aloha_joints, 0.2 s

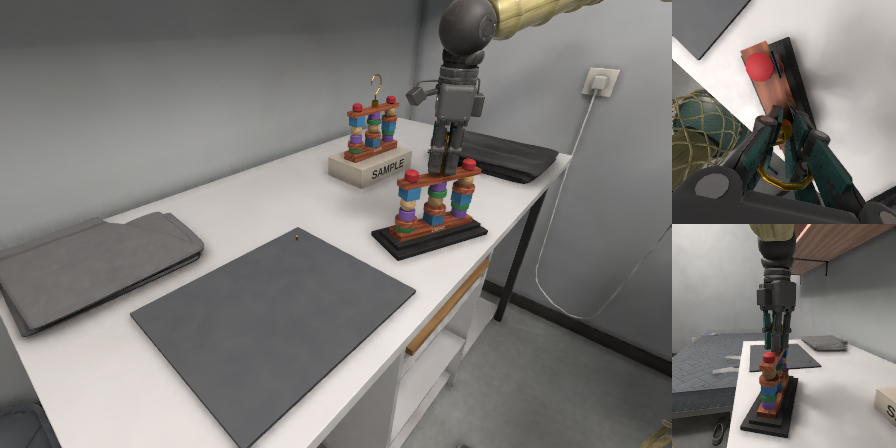R joints 120 59 57 125 -81 -76 41, 599 -265 947, 0 0 -100, 33 -95 0, 14. Torso joints 612. Camera 457 412 1204, 41 -75 -52, -87 -49 1
[2.095, 1.031, 0.991, 2.175, -1.419, -1.326, 0.716, 0.13, 0.612]

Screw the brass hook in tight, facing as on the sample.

[2.106, 1.028, 0.975, 2.170, -1.407, -1.318, 1.160, 0.07, 0.612]
